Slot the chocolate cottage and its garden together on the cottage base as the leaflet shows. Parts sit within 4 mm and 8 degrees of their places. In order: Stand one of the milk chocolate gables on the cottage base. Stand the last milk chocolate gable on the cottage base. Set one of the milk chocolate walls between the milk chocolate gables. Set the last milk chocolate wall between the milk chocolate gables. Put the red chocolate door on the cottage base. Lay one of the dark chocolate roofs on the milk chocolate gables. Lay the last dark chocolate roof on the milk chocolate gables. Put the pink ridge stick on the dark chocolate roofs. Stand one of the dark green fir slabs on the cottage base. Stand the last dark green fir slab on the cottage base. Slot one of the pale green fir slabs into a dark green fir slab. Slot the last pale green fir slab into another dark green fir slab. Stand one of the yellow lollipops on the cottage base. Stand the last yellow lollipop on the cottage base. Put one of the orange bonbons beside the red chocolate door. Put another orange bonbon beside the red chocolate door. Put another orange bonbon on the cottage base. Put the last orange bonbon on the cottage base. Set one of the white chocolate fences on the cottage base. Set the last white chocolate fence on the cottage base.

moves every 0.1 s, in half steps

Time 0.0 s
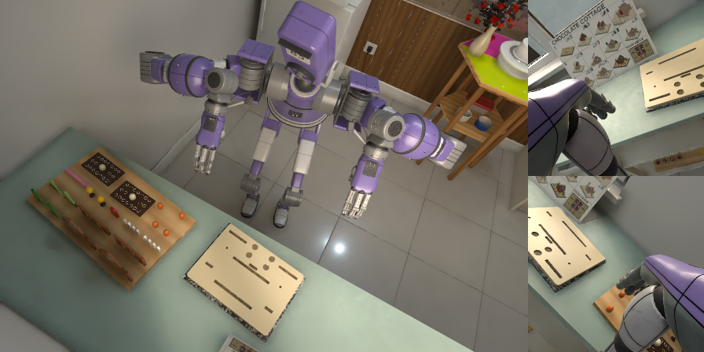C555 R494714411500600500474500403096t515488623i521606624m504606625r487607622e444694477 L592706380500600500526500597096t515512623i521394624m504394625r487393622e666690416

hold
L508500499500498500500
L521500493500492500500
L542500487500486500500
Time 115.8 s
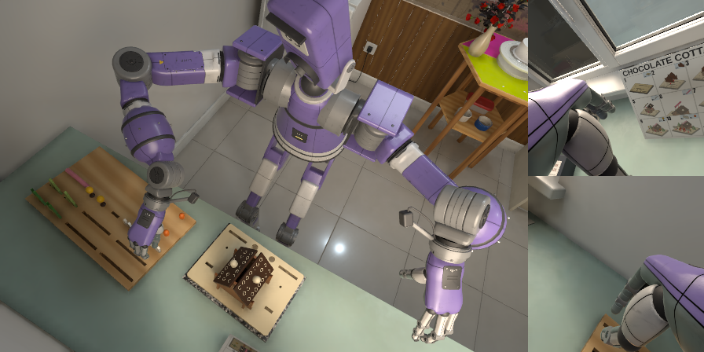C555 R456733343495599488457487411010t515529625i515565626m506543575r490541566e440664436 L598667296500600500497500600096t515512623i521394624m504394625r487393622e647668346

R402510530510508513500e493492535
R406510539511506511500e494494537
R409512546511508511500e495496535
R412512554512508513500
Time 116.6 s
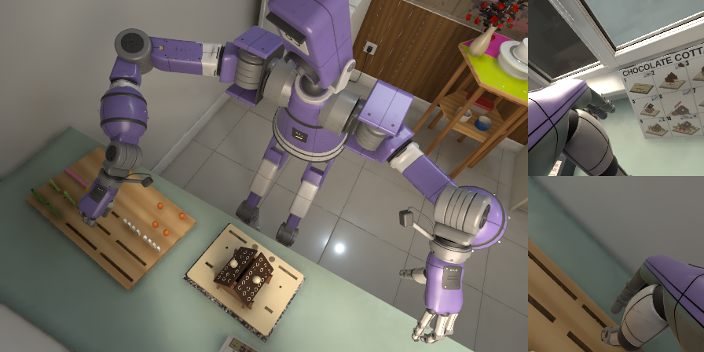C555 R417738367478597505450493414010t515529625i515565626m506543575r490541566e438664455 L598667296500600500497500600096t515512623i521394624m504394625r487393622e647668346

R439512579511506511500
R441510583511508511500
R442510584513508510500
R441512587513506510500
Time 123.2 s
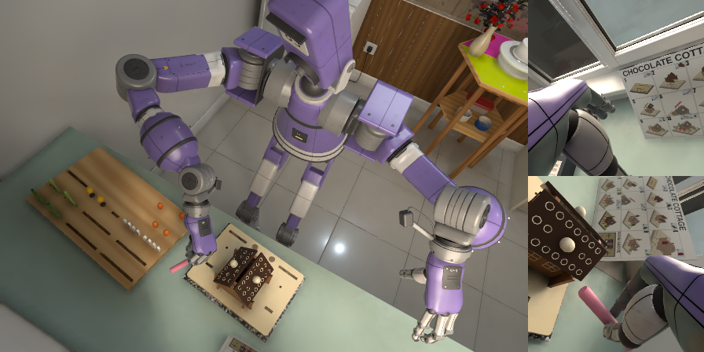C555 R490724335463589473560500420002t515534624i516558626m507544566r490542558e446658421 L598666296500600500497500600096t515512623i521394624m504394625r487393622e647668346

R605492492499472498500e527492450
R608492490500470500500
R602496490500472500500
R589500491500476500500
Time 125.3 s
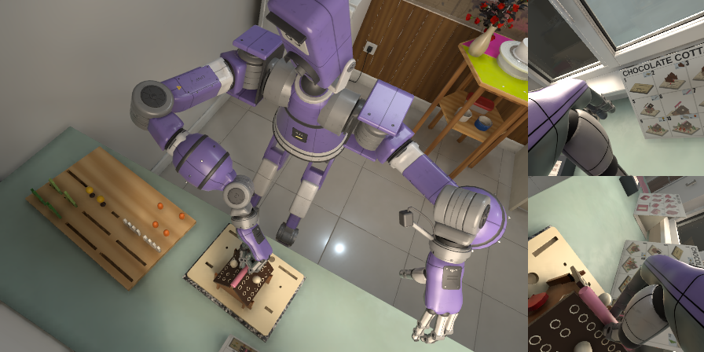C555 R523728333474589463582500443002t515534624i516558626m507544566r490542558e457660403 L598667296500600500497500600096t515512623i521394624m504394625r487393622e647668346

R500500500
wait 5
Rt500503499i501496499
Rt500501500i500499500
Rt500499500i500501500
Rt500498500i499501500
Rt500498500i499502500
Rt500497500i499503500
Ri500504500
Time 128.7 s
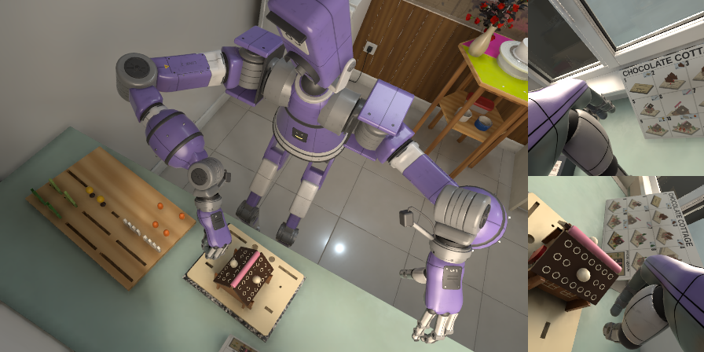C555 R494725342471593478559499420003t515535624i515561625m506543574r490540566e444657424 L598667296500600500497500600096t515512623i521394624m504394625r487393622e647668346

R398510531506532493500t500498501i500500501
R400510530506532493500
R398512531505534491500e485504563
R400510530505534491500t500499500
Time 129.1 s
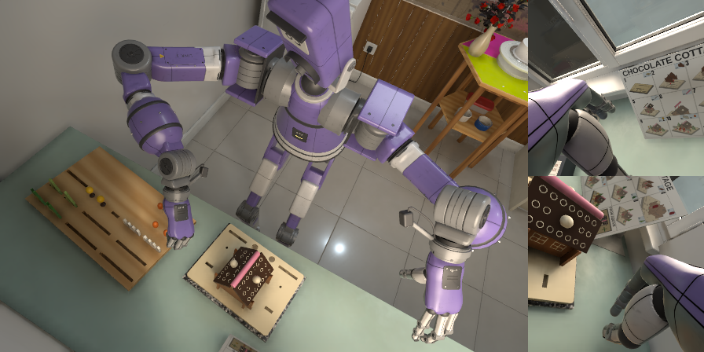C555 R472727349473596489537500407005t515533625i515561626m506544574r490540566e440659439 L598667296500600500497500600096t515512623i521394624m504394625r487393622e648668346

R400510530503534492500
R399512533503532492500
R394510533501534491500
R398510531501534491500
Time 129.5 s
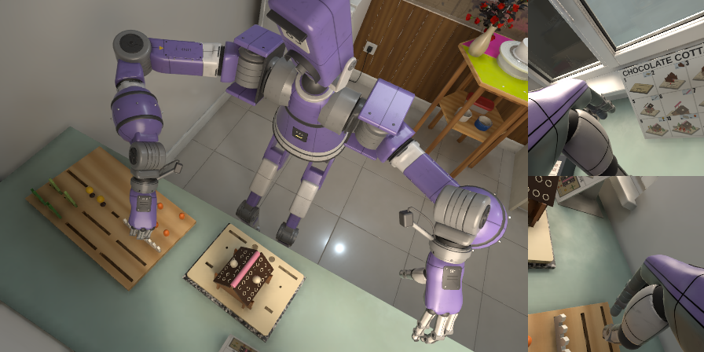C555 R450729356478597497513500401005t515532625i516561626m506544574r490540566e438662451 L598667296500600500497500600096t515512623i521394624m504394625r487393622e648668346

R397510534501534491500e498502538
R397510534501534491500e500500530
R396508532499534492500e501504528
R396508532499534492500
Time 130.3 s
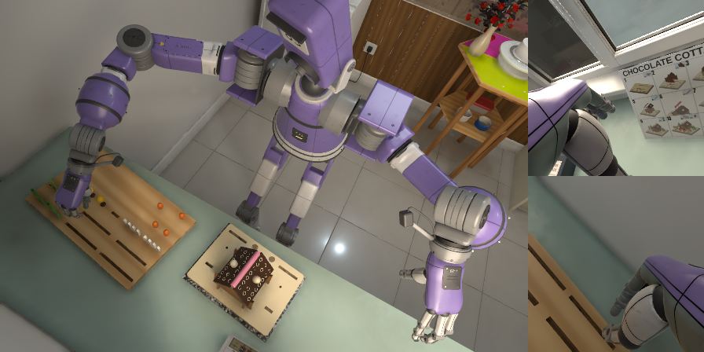C555 R405734370492600503463500407005t515532625i516561626m506544574r490540566e438665460 L598667296500600500497500600096t515512623i521394624m504394625r487393622e647668346

R401514532497532493500e499502483
R403516531495532493500
R412516528494528496500
R433520521497522497500
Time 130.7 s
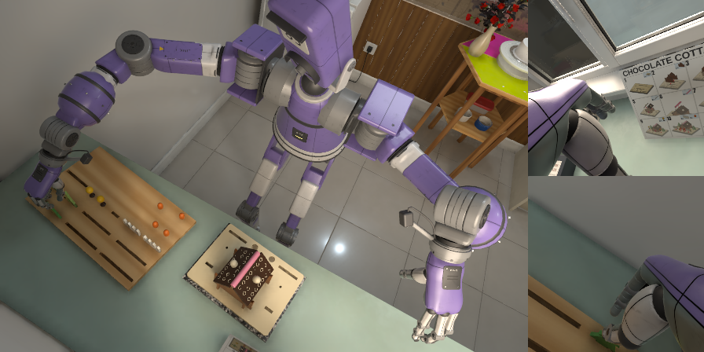C555 R384737377499600501443500418005t515532625i516561626m506544574r490540566e438667456 L598667296500600500497500600096t515512623i521394624m504394625r487393622e647668346

R456520514499514498500
R479516507500506500500
hold
R498502501498502501500
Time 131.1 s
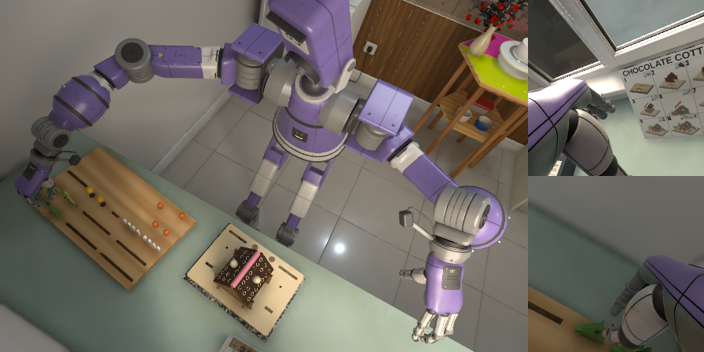C555 R378741379500600501437501422005t515532625i516561626m506544574r490540566e438669452 L598667296500600500497500600096t515512623i521394624m504394625r487393622e647668346

hold
hold
R500510500
R500520500
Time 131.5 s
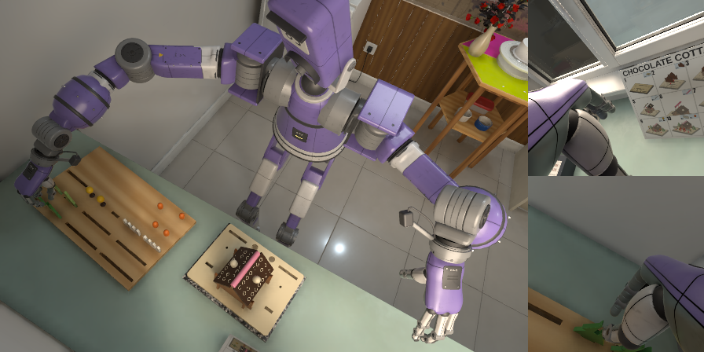C555 R378741379500600500437500423005t515532625i516561626m506544574r490540566e438670452 L598667296500600500497500600096t515512623i521394624m504394625r487393622e647668346

R499528498
R499530498
R500528500
R501522502501500502500
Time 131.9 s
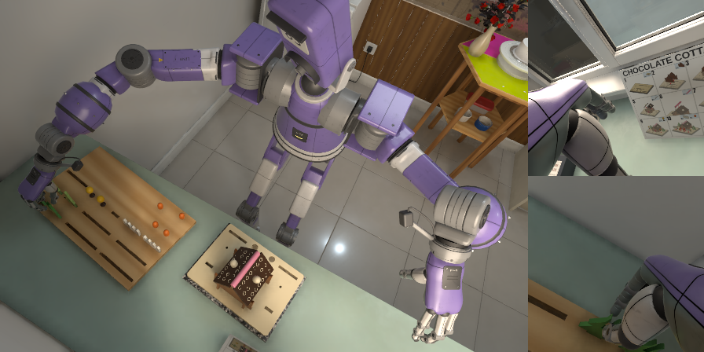C555 R378748379500600500437500423005t515532625i516561626m506544574r490540566e438673450 L598667296500600500497500600096t515512623i521394624m504394625r487393622e647668346

R500510500
hold
hold
Rt500504500i500495500
Rt500506500i501493500
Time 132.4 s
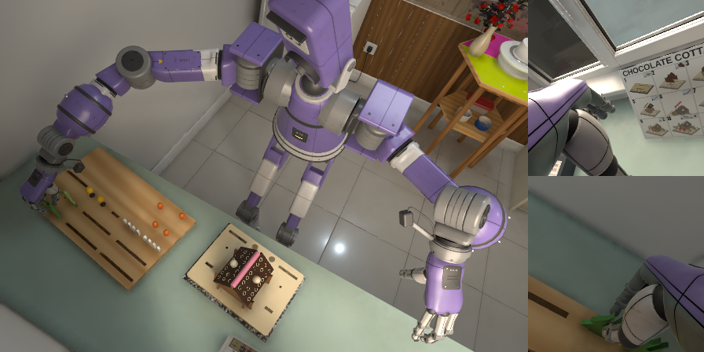C555 R378749379499600500437500423004t515533625i515560626m506544574r490540566e438673450 L598667296500600500497500600096t515512623i521394624m504394625r487393622e647668346

Rt500506500i501492500
Rt500506500i501493499
Rt500505500
R500492500t501505498i501494498m500500499
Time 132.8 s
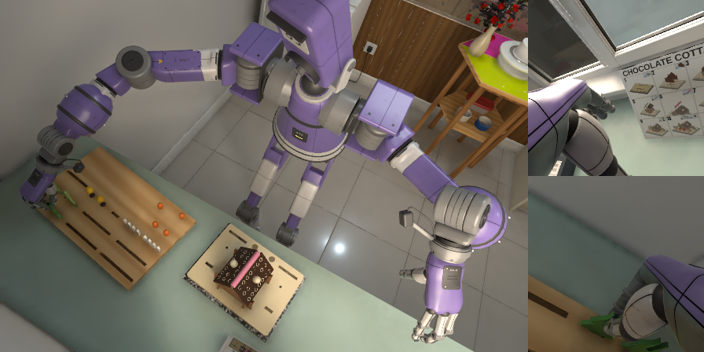C555 R378749379499600500437500423000t515538625i516554626m506544574r490540566e438673450 L598667296500600500497500600096t515512623i521394624m504394625r487393622e647668346

R500482500t501509496i502490496m500500497r500500497
R500478500t501512495i502487495
R500478500m500500497r500500497
Rm500500497r500500497
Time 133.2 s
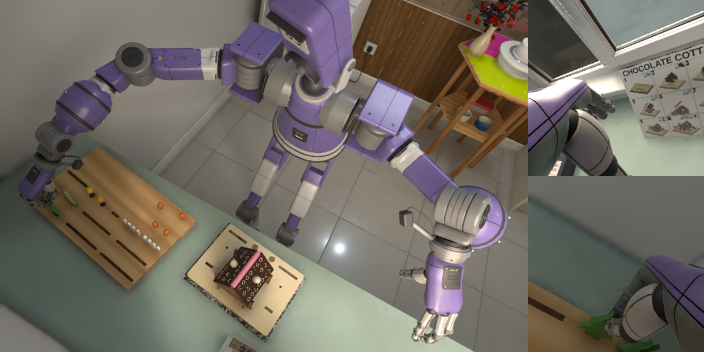C555 R378745379499600500437500423000t515539624i516552626m506544571r490540563e438671452 L598667296500600500497500600096t515512623i521394624m504394625r487393622e647668346

R500496500t502511496m500500497r500500497
Rm500500497r500500497
hold
R500498500m500500497r500501497
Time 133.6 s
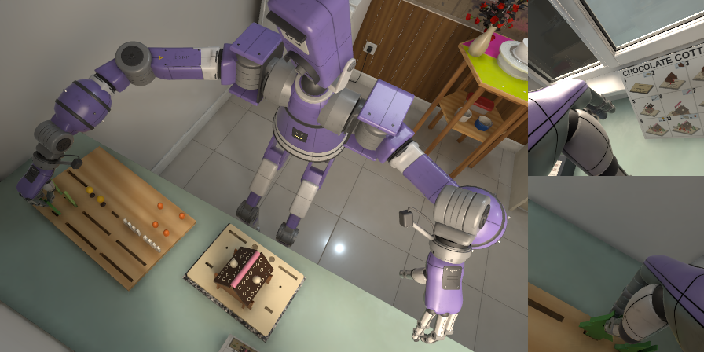C555 R378744379499600500437500423000t515539624i516552626m506544568r490540560e438671452 L598667296500600500497500600096t515512623i521394624m504394625r487393622e647668346

R500484500
R502468499m500500497r500501498e499478509
R509444496
R518424492m500501498r500501499
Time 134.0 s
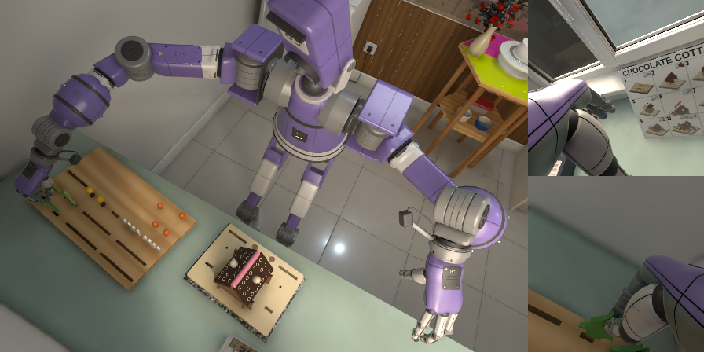C555 R379737378499600500437500423000t515539624i516552626m506544564r490541557e438667454 L598667296500600500497500600096t515512623i521394624m504394625r487393622e647668346

R537416485
R557420476
R578434468t502512496i502487495r500501499
R591456463
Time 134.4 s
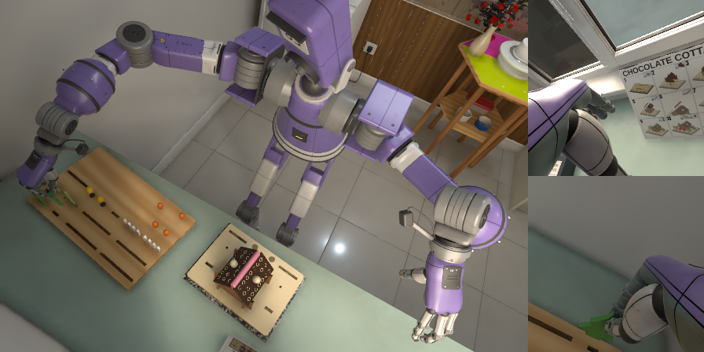C555 R391720374499600500437499423000t515539624i516552626m506545563r490543556e438661460 L598667296500600500497500600096t515512623i521394624m504394625r487393622e647668346

R596476460e501482502
R601486456497500499500i502488495e500484496
R603492456e500488485
R600494459500502500500e500490474
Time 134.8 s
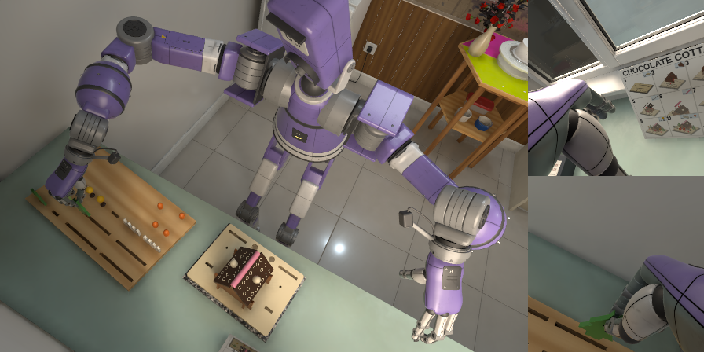C555 R412717365499600499436498423000t515539624i517552625m506545563r490543555e438658459 L598667296500600500497500600096t515512623i521394624m504394625r487393622e647668346

R602492458e501486465
R602494458e500486459
R604494457498500501500e502484452
R602492458
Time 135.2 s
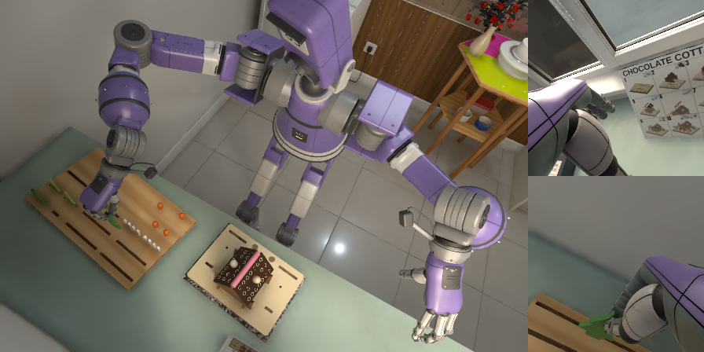C555 R434715356498600498436497423000t515539624i517552625m506545563r490543555e438655450 L598667296500600500497500600096t515512623i521394624m504394625r487393622e647668346

R600492459
R600494459
R602494458499500498500e518484423
R604492457e525478418
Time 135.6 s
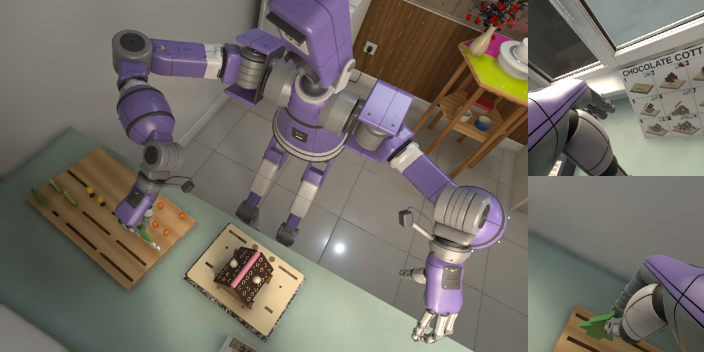C555 R456714347498600498436497424000t515539624i517552625m506545563r490543555e441652435 L598667296500600500497500600096t515512623i521394624m504394625r487393622e647668346

R602492458498502501500e530482416
R600494459e537486416
R600494459e544488417
R600492459e550488417
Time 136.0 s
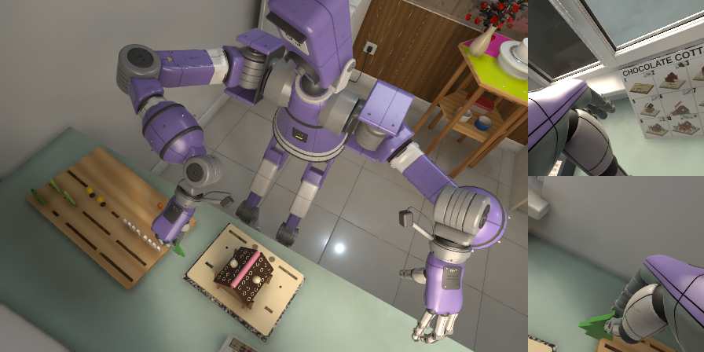C555 R479712339498600497435496424000t515539624i517552625m506545563r490543555e449649417 L598667296500600500497500600096t515512623i521394624m504394625r487393622e647668346

R602492458498500501500e557492418
R600492459e561494423
R602494458498500501500e568496424
R602492458e576494428
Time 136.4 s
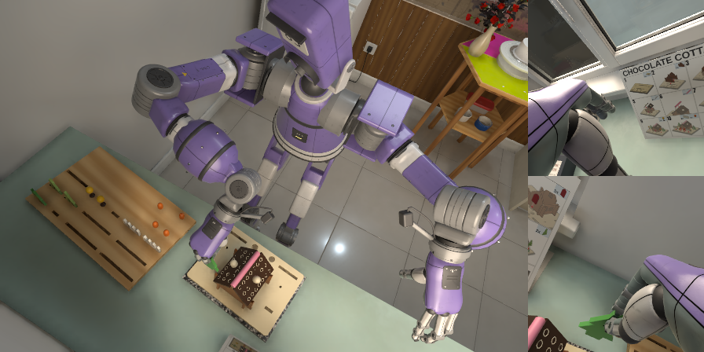C555 R501710330497600496435495424000t515539624i517552625m506545563r490543555e463647400 L598667296500600500497500600096t515512623i521394624m504394625r487393622e647668346

R598492460498500501500
R602494458498500501500
R598504460
R596516460498500501500
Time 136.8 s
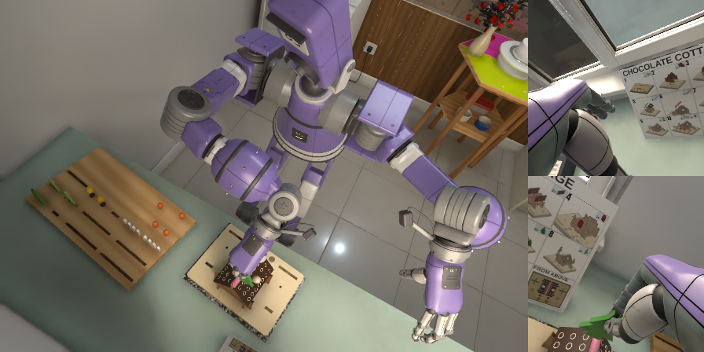C555 R523710321497600496434495425000t515539624i517552625m506545563r490543555e481649387 L598667296500600500497500600096t515512623i521394624m504394625r487393622e647668346

R585542465e573562457
R572566470e565598463
R554588478498500501500e549614478
R535598486e539614490
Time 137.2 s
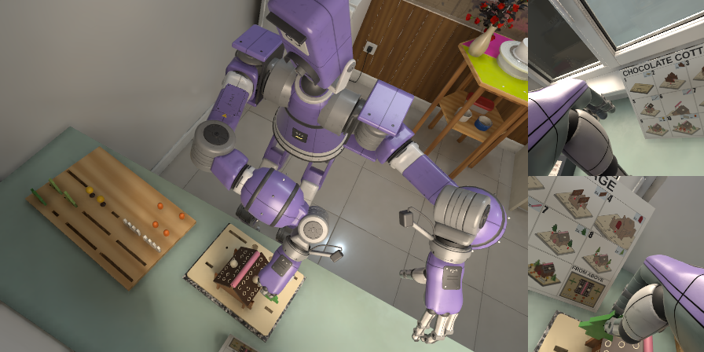C555 R539723314496600496434494425000t515539624i517552625m506545563r490543555e496666379 L598667296500600500497500600096t515512623i521394624m504394625r487393622e647668346

R520596492e529604501
R509582496e517586510
R504564498e512568513
R500544500e507550512
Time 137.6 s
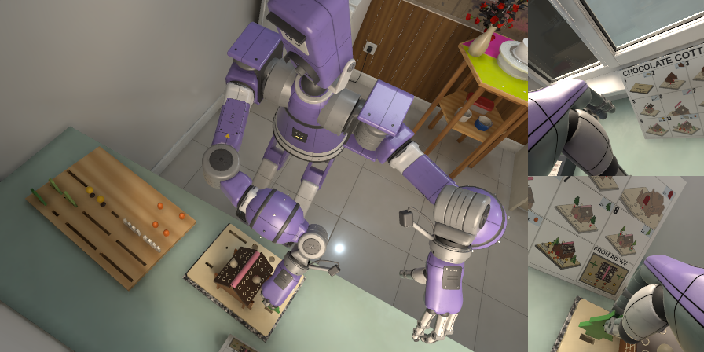C555 R542740313496600495434494425000t515539624i517552625m506545563r490543555e501685380 L598667296500600500497500600096t515512623i521394624m504394625r487393622e647668346

R498522501
R498508501
hold
hold
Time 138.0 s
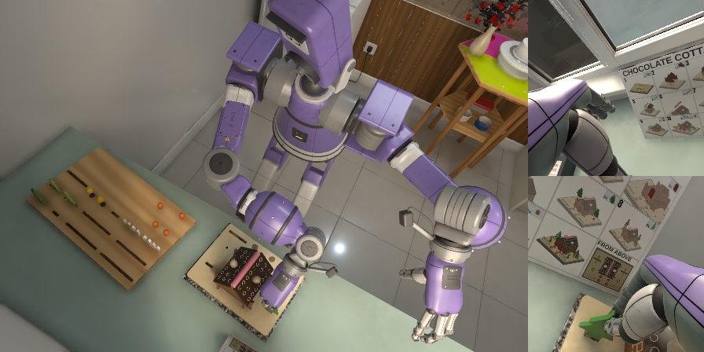C555 R542743313496600495434493425000t515539624i517552625m506545563r490543555e501689381 L598667296500600500497500600096t515512623i521394624m504394625r487393622e647668346

hold
R498502501
R498506501
R498510501
R500510500
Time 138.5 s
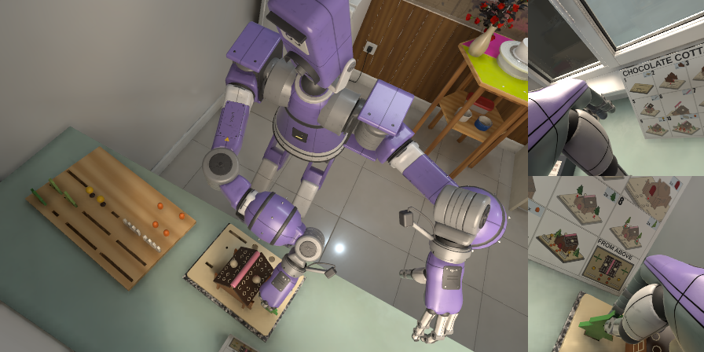C555 R542745313496600495434493425000t515539624i517552625m506545563r490543555e501689382 L598667296500600500497500600096t515512623i521394624m504394625r487393622e647668346

R500510500
R500508500
R500508500
R500506500e502514504
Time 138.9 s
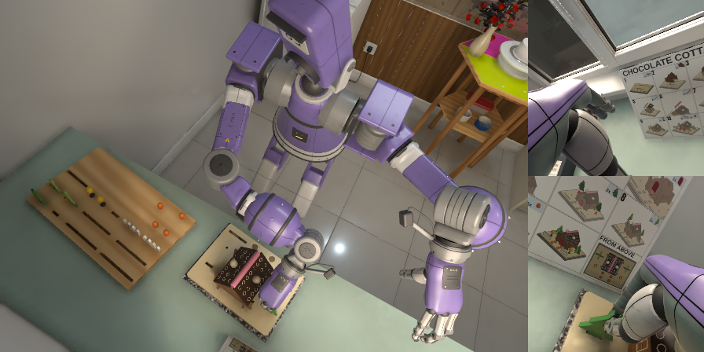C555 R542747313496600495434493425000t515539624i517552625m506545563r490543555e501690382 L598667296500600500497500600096t515512623i521394624m504394625r487393622e647668346

R500504500
hold
R500500500
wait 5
Rt502508497i501492497
Rt500502499i500498499
Rt500499500i500501500
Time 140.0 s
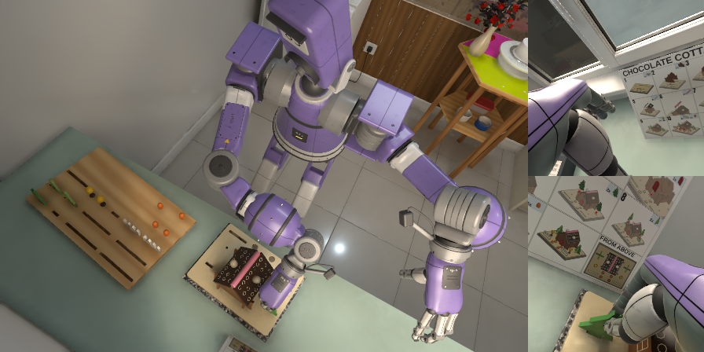C555 R542747313496600495434493425000t515538624i516553625m506545563r490543555e502692382 L598667296500600500497500600096t515512623i521394624m504394625r487393622e647668346

Rt500499500i500501500
Rt500498500i500502500
Rt500498500i499502500
Rt500494500i499508500m500500502r500499503
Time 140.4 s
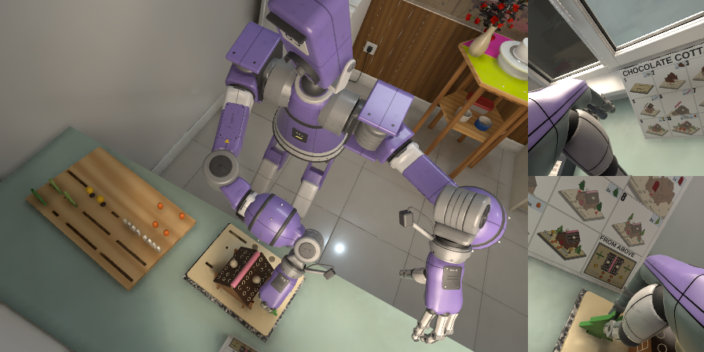C555 R542747313496600495434493425000t515536624i516555625m506545563r490543556e502692382 L598667296500600500497500600096t515512623i521394624m504394625r487393622e647668346

Rm500499505r500498506
Rt500497500m500499503r500497507
Ri500502500m500499506r500499506
R500496500m500500505r500500504
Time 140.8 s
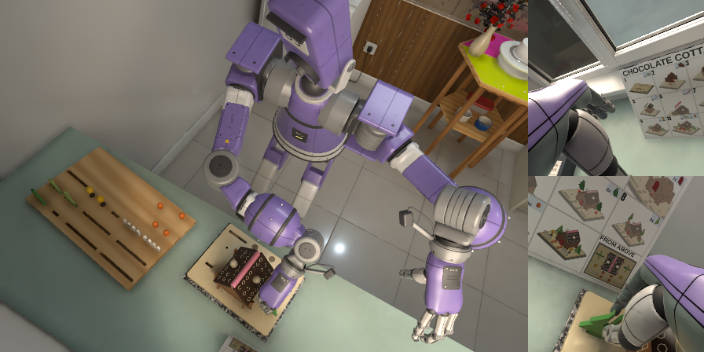C555 R542747313496600495434493425006t515532624i516562625m507543570r490540564e502692382 L598667296500600500497500600096t515512623i521394624m504394625r487393622e647668346

R500486500m500500505r500500503
R500476500
R500474500m500500502
R500478500
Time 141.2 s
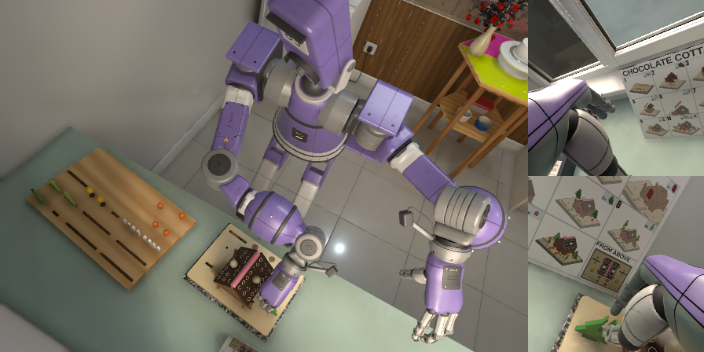C555 R542743313496600495434493425006t515532624i516562625m507543573r490540566e501690382 L598667296500600500497500600096t515512623i521394624m504394625r487393622e647668346

R500488500
R500496500
hold
hold
R500486500
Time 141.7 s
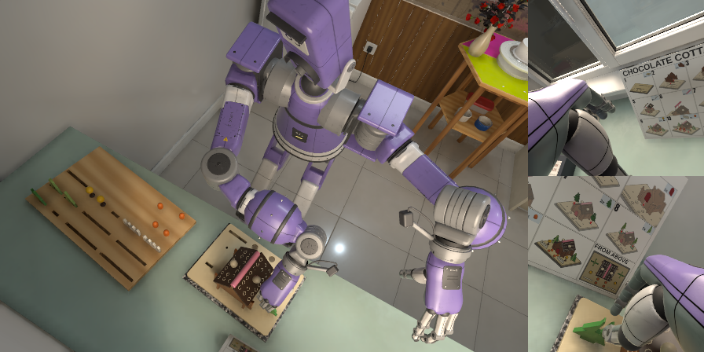C555 R542741313496600495434493425006t515532624i516562625m507543574r490540566e501689382 L598667296500600500497500600096t515512623i521394624m504394625r487393622e647668346

R498468501
R493446503
R483430507e474458495
R461424516502500499500e452436498
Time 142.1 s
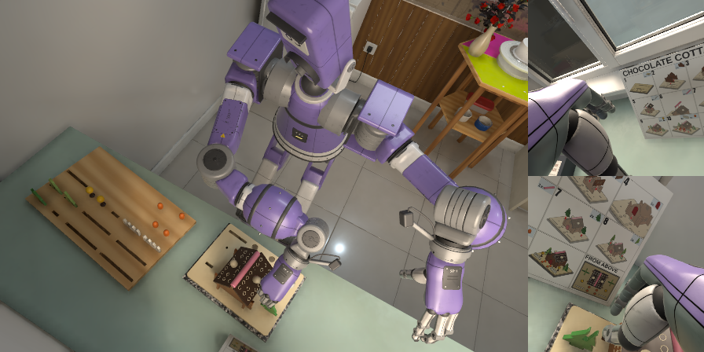C555 R540730314496600494434493425006t515532624i516562625m507543574r490540566e497684381 L598667296500600500497500600096t515512623i521394624m504394625r487393622e647668346

R441430524503500501500e434430508
R421452535505500502500e422442521
R410476539505500502500e417468534
R405496541505500502500e414490544
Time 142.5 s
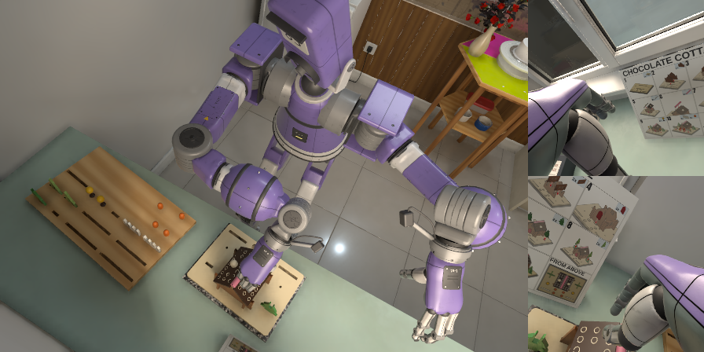C555 R524719321495600496435494425006t515532624i516562625m507543574r490540566e481672385 L598667296500600500497500600096t515512623i521394624m504394625r487393622e647668346

R403510542505500502500e418500549
R403514542505500502500e421504556
R405512541e427500560
R406514541503500503500e434500562
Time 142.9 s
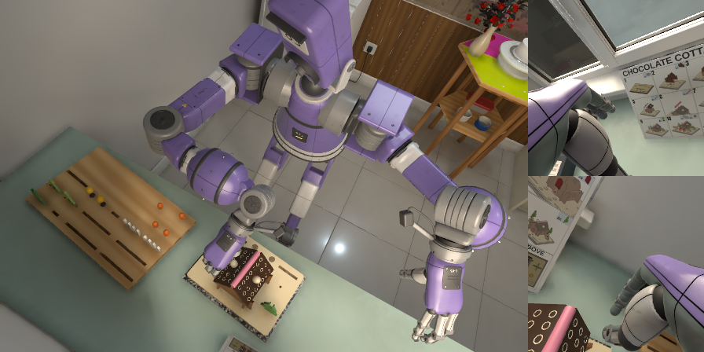C555 R503721330493600499435495424006t515532624i516562625m507543574r490540566e463672397 L598667296500600500497500600096t515512623i521394624m504394625r487393622e647668346

R406514541505500502500e439500566
R405514541505500502500e441500572
R405514541503500503500e448508573
R403516542503500503500
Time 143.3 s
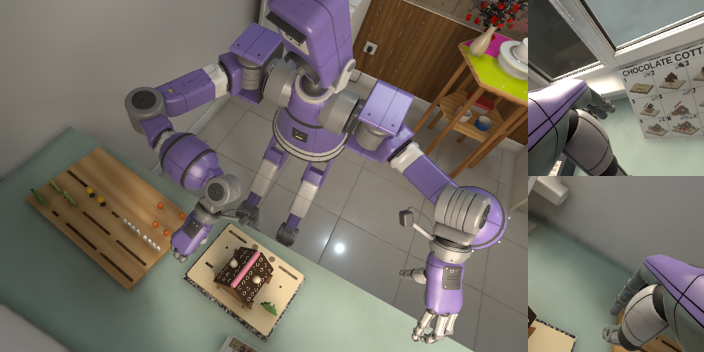C555 R482724339491600502435496424006t515532624i516562625m507543574r490540566e451673412 L598667296500600500497500600096t515512623i521394624m504394625r487393622e647668346

R402514540503500503500 L500500500
R405512541505500502500
R406514541
R406514541503500503500e476494573
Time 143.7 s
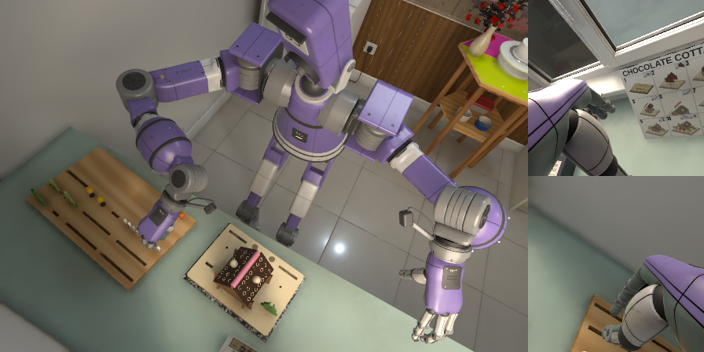C555 R461727348490599504435497424006t515532624i516562625m507543574r490540566e442674429 L598667296500600500497500600096t515512623i521394624m504394625r487393622e647668346

R405512541e480490571
R405512541503500503500e484492567
R406514541
R403514542503500503500
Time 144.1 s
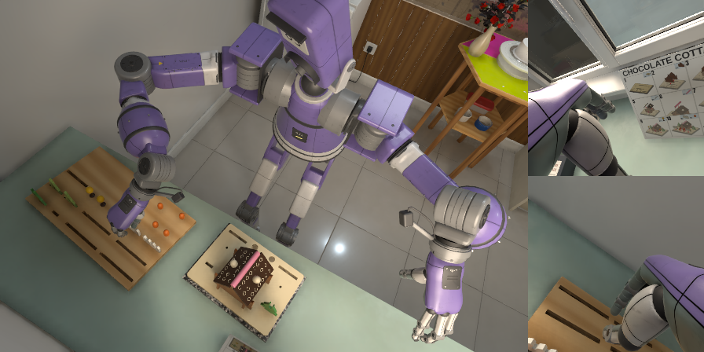C555 R440730356488599507436497424006t515532624i516562625m507543574r490540566e439673444 L598667296500600500497500600096t515512623i521394624m504394625r487393622e647668346

R405514541503498503500
R406512541503498503500
R405514541503500503500
R403514542e499492535
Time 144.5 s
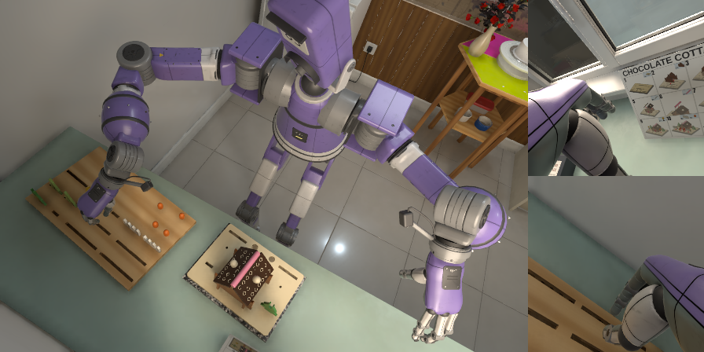C555 R419733365486599510436498423006t515532624i516562625m507543574r490540566e438673455 L598667296500600500497500600096t515512623i521394624m504394625r487393622e647668346

R403512542503500503500
R405512541503500503500
R406514541503500503500
R403514544503500503500
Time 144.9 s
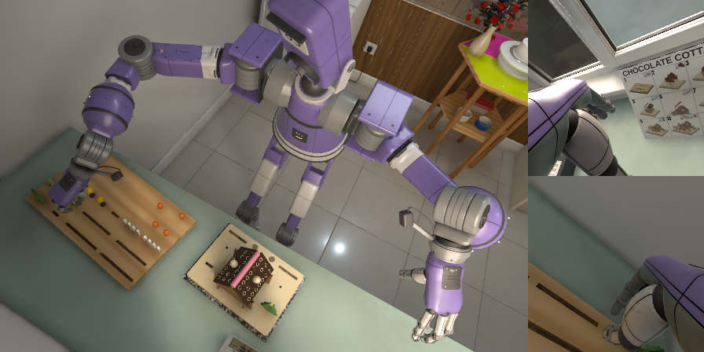C555 R398736374484598512436499423006t515532624i516562625m507543574r490540566e438672459 L598667296500600500497500600096t515512623i521394624m504394625r487393622e647668346

R403512542
R406512541502500504500
R410514539504500505500e499502483
R414512538
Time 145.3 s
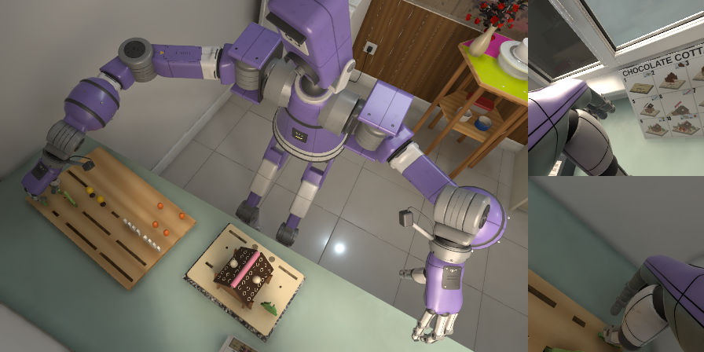C555 R377739383483597514436500423006t515532624i516562625m507543574r490540566e438673458 L598667296500600500497500600096t515512623i521394624m504394625r487393622e647668346

R424508531502498504500
R447508524
R469506513501500502500
R485500506
